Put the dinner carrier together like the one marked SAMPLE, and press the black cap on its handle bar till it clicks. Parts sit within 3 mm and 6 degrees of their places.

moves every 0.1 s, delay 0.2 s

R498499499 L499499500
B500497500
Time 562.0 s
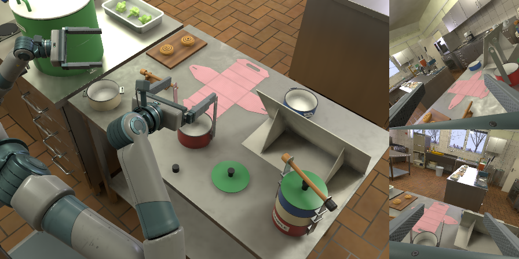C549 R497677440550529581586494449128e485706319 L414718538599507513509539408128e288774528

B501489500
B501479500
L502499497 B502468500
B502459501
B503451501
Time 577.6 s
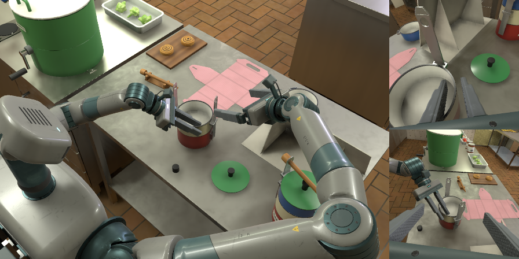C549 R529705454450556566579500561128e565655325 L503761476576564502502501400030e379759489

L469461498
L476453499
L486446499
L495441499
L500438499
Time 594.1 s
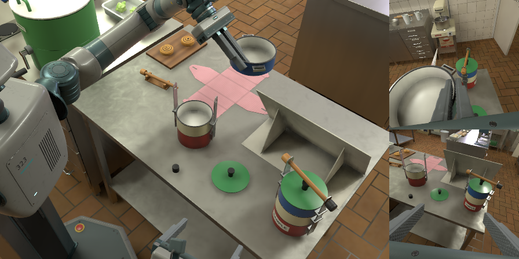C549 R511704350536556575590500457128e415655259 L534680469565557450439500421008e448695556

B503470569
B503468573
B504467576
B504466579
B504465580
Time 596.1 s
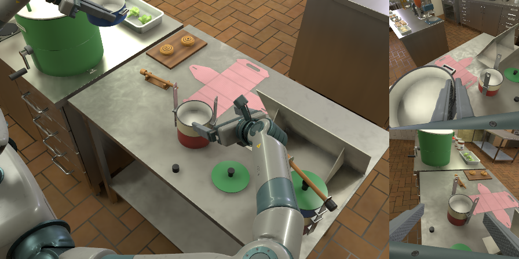C549 R514705439461556573588500547128e529655306 L432680527579557523528500404008e313695511

hold
hold
hold
L510502491
L521506484
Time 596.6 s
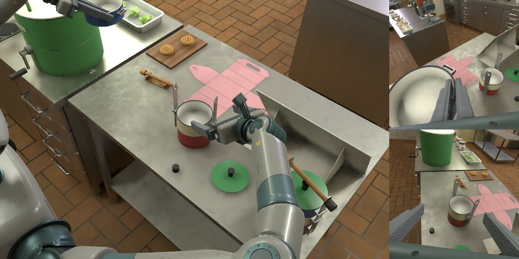C549 R514705440461556573588500548128e529655306 L431680527579557523528500404008e313695511

L535510476
L543513471
L548514467
L550513466501499500500
L550513465
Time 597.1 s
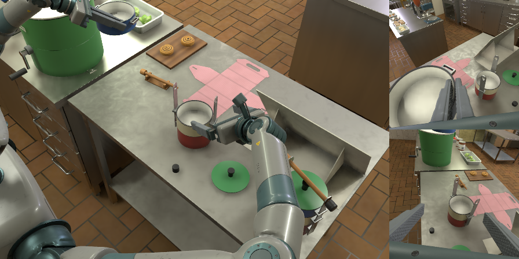C549 R514705440461556573588500547128e529655306 L446685518578558523528500404008e327698516

L550512465
L550511466e560504505
L551510466500500500500e561502502
L551510466e564502498
L551510466500499500500e564502495
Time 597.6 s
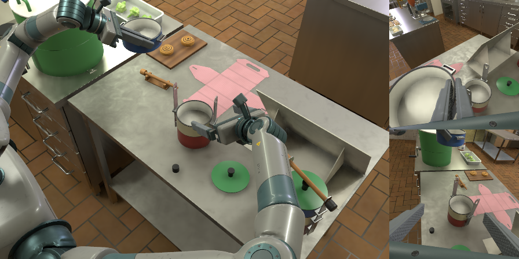C549 R514705439461556573588500547128e529655306 L469691503578558524529500404008e355699519

L550513467e561505492
L549516468e558508489
L546523470e552512487
L543530472501499500500e547518486
L539536475e539521486
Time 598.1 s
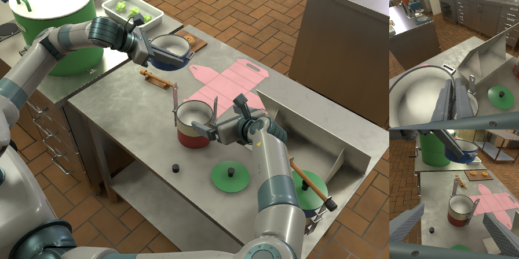C549 R514705439461556573588500547128e529655306 L493699488577558525530500405008e382702515

L535539478
L528536482
L521530486
L512518491
hold
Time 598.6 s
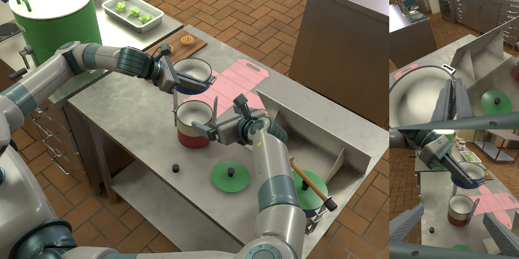C549 R514705439461556573588500547128e529655306 L508715479577558526531501405008e396711509

hold
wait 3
L498499501
L496499501
L496499501
hold
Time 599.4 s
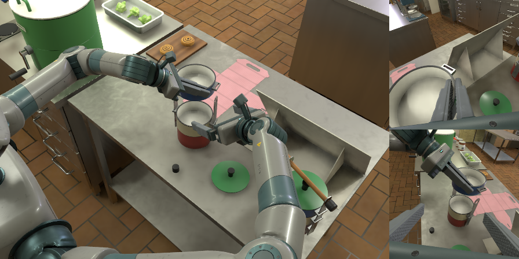C549 R514705439461556573588500547128e529655306 L510717478577558525531501405008e397713509

L498499500
hold
hold
L499509500
L499519500500499500500
L499524500
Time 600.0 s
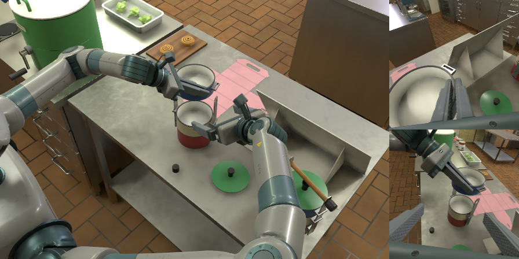C549 R514705439461556573588500547128e529655306 L509718478577558525531501405008e396713509

L499522500501499500500
L499517500
L499514499
L499511500
L498509500
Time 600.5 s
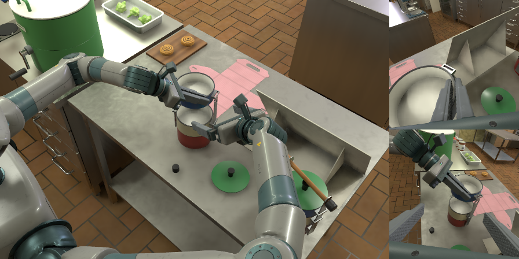C549 R514705439461556573588500547128e529655306 L510728478577558526532501405008e395720508

L498506500
hold
hold
hold
L498510500
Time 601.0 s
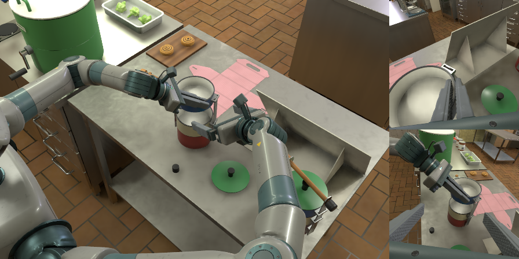C549 R514705439461556573588500547128e529655306 L510731478577558526532501405008e394722508

L498523500e494512499
L498533500
L498535499
L498530499
L498523499
L499516499
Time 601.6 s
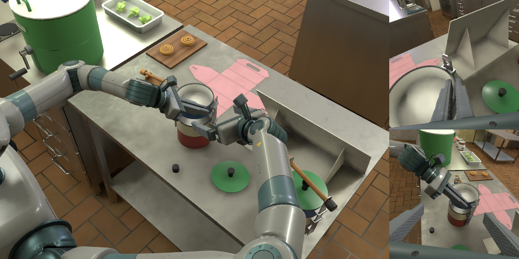C549 R514705439461556573588500547128e529655306 L510743478577558526532501405008e391730507

L499513499
L499507500
hold
hold
L498500500500500500522
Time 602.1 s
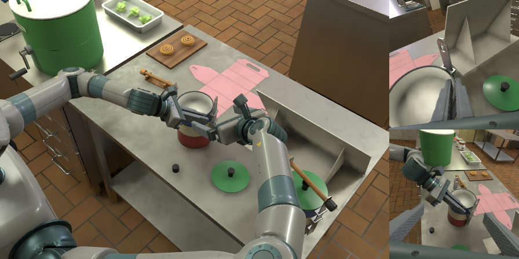C549 R514705439461556573588500547128e529655306 L510750478577558526532501405008e390733506

hold
hold
L499499499
R498499497 L498498499
R498503486500502500500 L490492496
R498508473500504500500 L481483493
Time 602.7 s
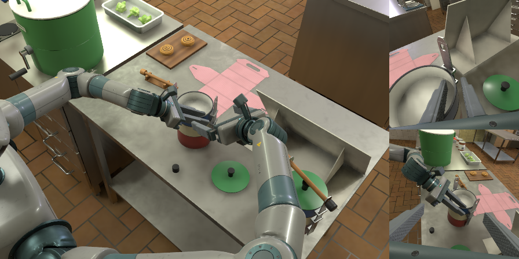C549 R514705439461556573588500547128e529655306 L510750478577558526532501405030e390733506

R498513457499506500500 L471475490
R497517446499507500500 L466470488500501500540e487483511
R497519441499507500500 L463467487500504500540e482479513
R497521440498508500500 L462464488500508500540e475475515
R498522440498508500500 L460462492499512500540
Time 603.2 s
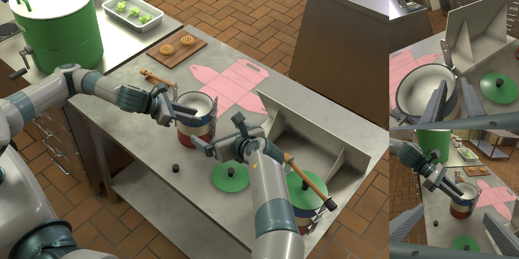C549 R514710423467556576592500540128e525658286 L499742475577558526531501405060e384728510

R499524441498508499500 L458460498499516499540
R500529443498509500500 L458461509499517499528
R501531449497509500500 L461464516500516499500
R501523467498506500500e485519470 L473475515500510499500
R500512485e492497491
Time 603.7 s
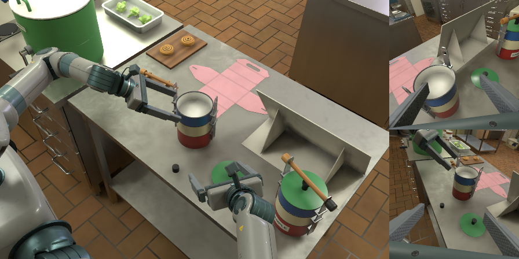C549 R514721396477557579596501527128e514670258 L481725474581558509511500401124e362716517

Re497479505
Re497472508 L500500502
Re497473509
Re497475509
R500508491499503500460 L490493505500503500500
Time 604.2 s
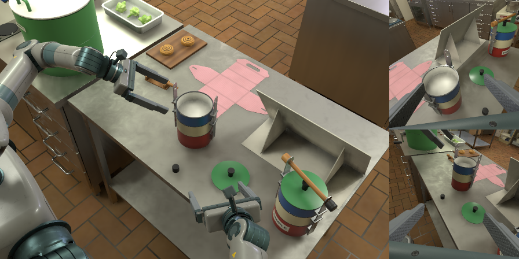C549 R514726391480558579597501524128e511664257 L477721477582557504505500400128e356714518

R504526479499507500460e492496491 L479484517500507500500e464485502
R509543471498511500460e491505486 L468476529500510499500
R511553471498512499471e496506492 L462473535500511499500
R512558478498513499500 L461474537500511499500
R515561487498514499500 L463476538499510499500
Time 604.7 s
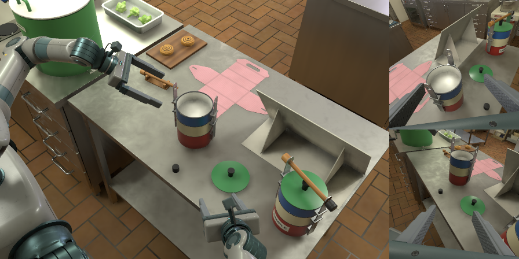C549 R517737383487559580599501515065e508663253 L469715484582557497496500400128e339708518

R515556498497513500500 L469480534499508499500
R514545509497511500500 L477485526500506499500
R511535517498510500500 L483489518500505500500
R509528525499509499500 L487492512500503500500
R509521538499509499500 L491495507500502500500
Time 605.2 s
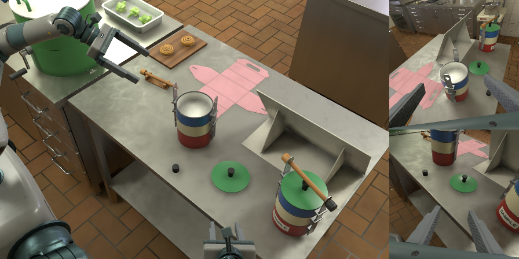C549 R523761381503562579600501495060e518662268 L456706499582556486483500402128e323704514

R508515551499508500500
R507509561499508500500e523491593
R506504564499507500500e515492589
R505500565499506499500e509497579
R505499564500506499500e506504567
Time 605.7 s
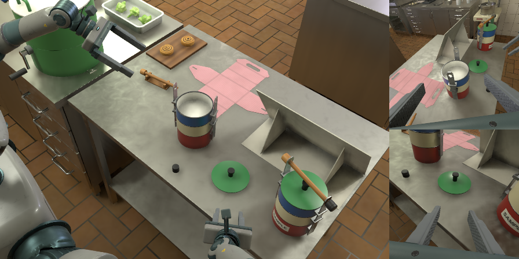C549 R528770402513563576598501482060e530658305 L453705502581556484480500402128e321703514

R505499563500506499500e504511557
R505499560500506500500e502513550
R505498553500505500500e502515539
R504498541500504500500e503518525
R502497523e503514511
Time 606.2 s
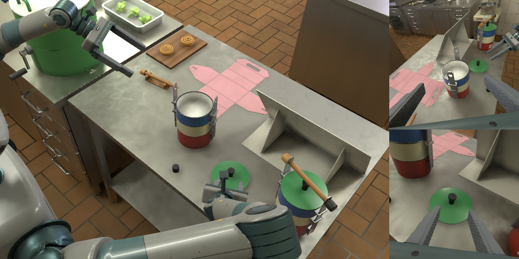C549 R530771431520564574596500473060e532662331 L453705502581556484480500402128e321703514

R501497509e502508503
hold
hold
hold
hold
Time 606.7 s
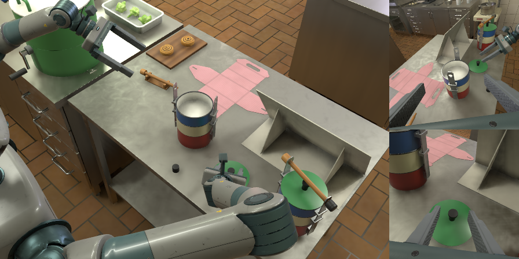C549 R531771439522564573596500471060e533665334 L453705502581556484480500402128e321703514

hold
L500499498
R499498499 L501499497
hold
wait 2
R497491492501499500500
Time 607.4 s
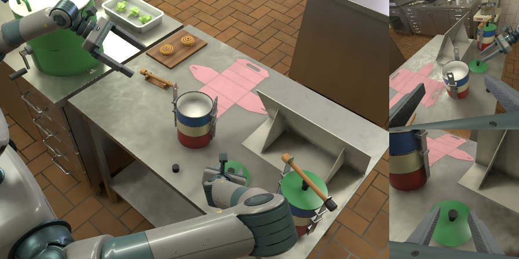C549 R531771439522564573596500471060e533665334 L453705501581556484480500402128e321703514

R493481483501497500500
R489471473502494500500
R486465466502492500500
R483464460503491500500
R481465457503491500500
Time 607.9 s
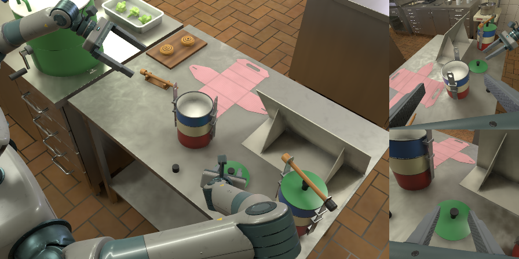C549 R528762431518563576597500477060e532659322 L453705501581556483480500402128e321703514

R478467456503490500500
R477468455502490500500
R476469454502490500500
R476470454502490500500
R477470454503490500500
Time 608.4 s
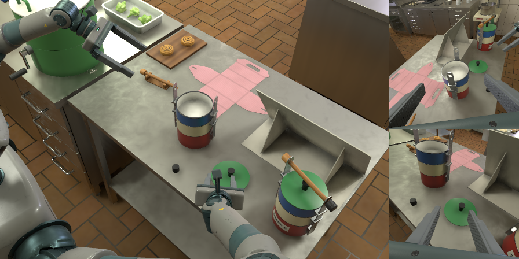C549 R518747412507559580600500491060e525652294 L453705501581556483480500402128e322704514

R478471456503490500500
R480475461502492500500
R483480469501493500500
R489487481
R495494491500498500500
